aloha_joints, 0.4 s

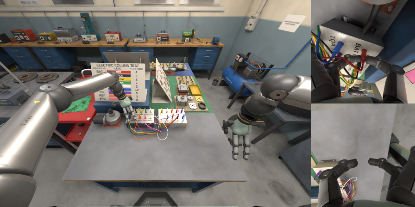R joints 128 72 -125 129 -84 8 -36, 395 -363 198, 1 0 -100, -100 0 -1, 22, tips 0 -21 129, 23 102 129, 0 19 131, -23 102 129. L joints 88 24 -106 54 -67 20 -41, 675 186 79, 1 -25 -97, 97 25 -6, 6, tips 0 13 128, 23 -103 128, 0 -10 131, -23 -104 128. Torso joints 854. Base. Head 0 44. Camera 137 -1 684, 72 0 -70, 0 -100 0
[1.534, 0.418, -1.843, 0.941, -1.164, 0.351, -0.724, 0.05, 0.000, 0.013, 0.128, 0.023, -0.103, 0.128, 0.000, -0.010, 0.131, -0.023, -0.104, 0.128, 2.229, 1.256, -2.189, 2.248, -1.458, 0.146, -0.633, 0.18, 0.000, -0.021, 0.129, 0.023, 0.102, 0.129, 0.000, 0.019, 0.131, -0.023, 0.102, 0.129, 0.854, 0.000, 0.000, 0.000, -0.001, 0.768]

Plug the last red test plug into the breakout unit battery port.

[1.536, 0.422, -1.840, 0.951, -1.165, 0.346, -0.719, 0.24, 0.000, 0.023, 0.129, 0.023, -0.102, 0.130, 0.000, -0.025, 0.130, -0.023, -0.103, 0.129, 2.228, 1.257, -2.189, 2.248, -1.458, 0.146, -0.632, 0.17, 0.000, -0.022, 0.129, 0.023, 0.102, 0.130, 0.000, 0.019, 0.131, -0.023, 0.102, 0.129, 0.854, 0.000, 0.000, 0.000, -0.003, 0.769]
